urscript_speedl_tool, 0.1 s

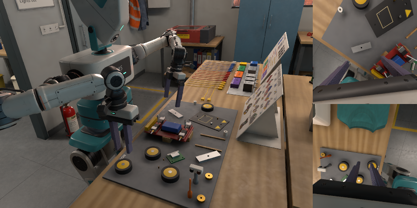R -141 482 615, 0 100 0, -90 0 43, 37. L 55 540 1089, -17 98 -8, 40 -1 -91, 126. Base. Camera 658, -2 46 89, 100 5 0

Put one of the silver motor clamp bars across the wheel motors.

speedl(in_tool([0.000, 0.000, 0.000, 0.00, 0.00, 0.00]), a=5) # right
rq_move(181) # right
speedl(in_tool([0.098, -0.026, 0.112, -0.03, 0.08, -0.41]), a=5) # left
rq_move(3) # left
set_base([0.000, 0.000, 0.00])
